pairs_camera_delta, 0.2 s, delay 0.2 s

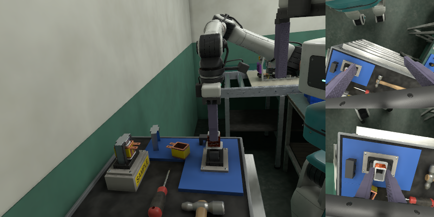R 155 76 691, 12 93 36, -24 37 -90, 29. L 292 -62 461, 12 93 35, 28 31 -91, 128. Base. Camera 429, -12 -93 -35

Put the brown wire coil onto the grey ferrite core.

R: position x=+1 y=+17 z=+6 rotation rx=+0.0 ry=+0.1 rz=-0.2 grip=-6 | L: position x=+0 y=+0 z=+0 | base forward=+0 left=+0 turn_left=+0.0
